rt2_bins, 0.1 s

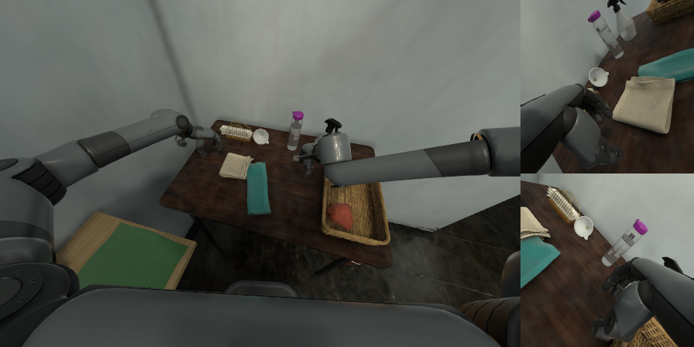R 548 -145 851, -2 0 -100, 100 5 -2, 49, tips 17 14 124, 27 80 125, 6 80 125, -16 80 121. L 651 244 817, 1 -3 -100, -65 76 -3, 48, tips 17 -15 124, 26 -79 125, 6 -79 125, -15 -79 121. Base. Head 3 53. Camera 124 3 1357, 60 3 -80, 5 -100 0

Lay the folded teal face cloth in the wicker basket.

0 135 141 123 127 130 128 123 128 128 128 128 128 128 128 128 128 128 128 128 126 124 126 124 124 123 128 128 128 128 128 128 128 128 128 128 128 128 128 128 128 128 128 128
